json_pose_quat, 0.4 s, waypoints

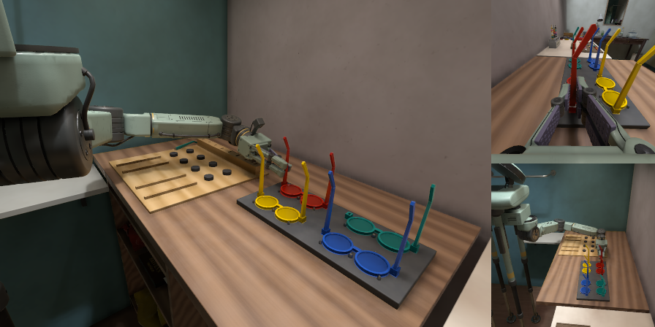R 720 -11 872, -5 -97 -23, -100 4 3, 10. Base. Camera 207 -403 1135, 64 67 -37, 73 -68 3
{"arm": {"position": [0.720, -0.011, 0.872], "rotation": [0.456, 0.549, -0.561, 0.421], "gripper": 0.010}, "base": [0.000, 0.000, 0.000]}

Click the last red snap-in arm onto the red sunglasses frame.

{"arm": {"position": [0.720, -0.011, 0.865], "rotation": [0.456, 0.548, -0.560, 0.421], "gripper": 0.000}}
